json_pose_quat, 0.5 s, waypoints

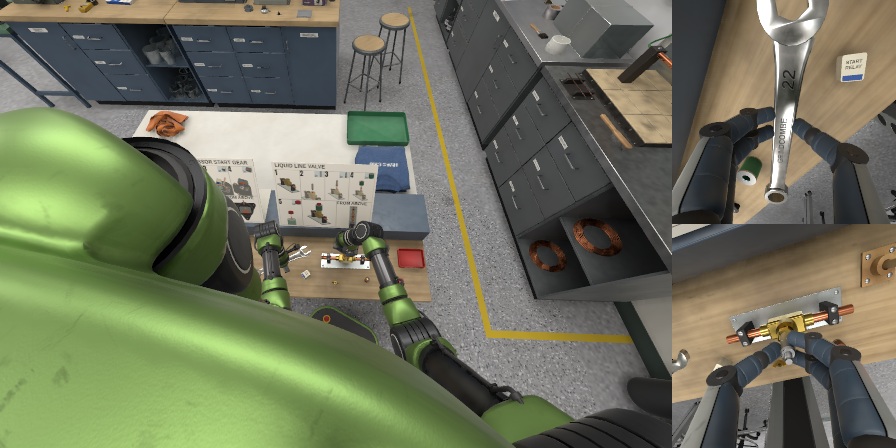R 394 151 913, 0 0 -100, 29 -96 0, 5, tips 0 -10 144, 12 12 146, -12 11 146. L 240 371 874, 8 13 -99, -58 -80 -16, 16, tips 0 17 145, 12 -17 146, -12 -17 146. Base. Head 29 63. Camera 88 32 1817, 40 22 -89, 48 -88 0
{"right": {"position": [0.394, 0.151, 0.913], "rotation": [0.000, 0.989, 0.146, 0.001], "gripper": 0.005, "thumb": [0.000, -0.010, 0.144], "index": [0.012, 0.012, 0.146], "middle": [-0.012, 0.011, 0.146]}, "left": {"position": [0.240, 0.371, 0.874], "rotation": [0.077, -0.948, 0.308, -0.020], "gripper": 0.016, "thumb": [0.000, 0.017, 0.145], "index": [0.012, -0.017, 0.146], "middle": [-0.012, -0.017, 0.146]}, "base": [0.000, 0.000, 0.000], "head": [0.497, 1.101]}

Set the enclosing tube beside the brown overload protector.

{"right": {"position": [0.391, 0.147, 0.947], "rotation": [0.001, 0.989, 0.145, 0.000], "gripper": 0.000, "thumb": [0.000, 0.001, 0.139], "index": [0.012, 0.002, 0.142], "middle": [-0.012, 0.002, 0.142]}, "left": {"position": [0.240, 0.371, 0.875], "gripper": 0.002, "thumb": [0.000, -0.010, 0.131], "index": [0.012, 0.006, 0.136], "middle": [-0.012, 0.008, 0.134]}}
